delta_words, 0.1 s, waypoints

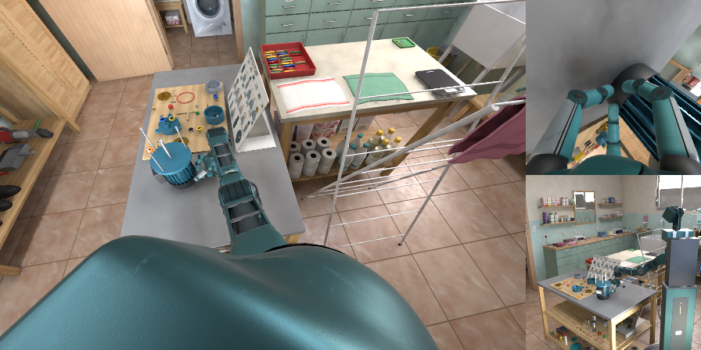R -267 709 462, -71 71 -4, -71 -71 -3, 24, tips 0 -8 152, 21 12 152, -24 14 148. Base. Head 34 57. Camera 737, 0 84 54, 100 0 0

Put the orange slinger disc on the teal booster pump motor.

R left 4 down 1 away 4 tipaway 1 open 14t500500500i503502503m485509505 B500500500 E499500
